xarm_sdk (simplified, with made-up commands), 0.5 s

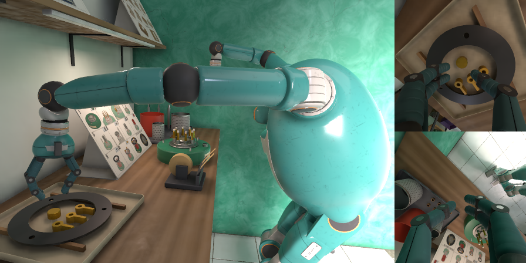R 428 -380 257, -1 0 -100, -83 56 1, 15, tips 0 -16 145, 12 16 146, -12 15 147. L 645 486 79, 7 9 -99, -55 -83 -12, 37, tips 0 28 145, 12 -26 147, -12 -26 147. Base. Camera 148 945 386, 26 -94 -24, -96 -27 4
right.set_servo_cartesian([428.3, -380.3, 256.9, 179.7, -0.5, -124.1])
right.set_gripper_position(100)
right.move_thumb(0.0, -16.3, 145.3)
right.move_index(11.5, 15.6, 146.3)
right.move_middle(-11.5, 15.5, 146.7)
left.set_servo_cartesian([645.0, 485.9, 78.7, -173.3, -0.2, -33.9])
left.set_gripper_position(247)
left.move_thumb(0.0, 27.6, 145.4)
left.move_index(11.5, -26.3, 146.7)
left.move_middle(-11.5, -26.3, 146.7)
base.move(0.0, 0.0, 0.0)

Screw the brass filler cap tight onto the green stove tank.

right.set_servo_cartesian([428.2, -379.5, 257.0, 179.7, -0.6, -124.1])
right.move_thumb(0.0, -17.2, 145.7)
right.move_index(11.5, 15.5, 146.3)
right.move_middle(-11.5, 15.1, 146.6)
left.set_servo_cartesian([647.2, 490.3, 64.0, -173.3, -0.2, -34.4])
left.set_gripper_position(250)
left.move_thumb(0.0, 27.9, 145.4)
left.move_index(11.5, -26.9, 146.4)
left.move_middle(-11.5, -26.9, 146.4)
base.move(-0.1, 0.0, 0.0)
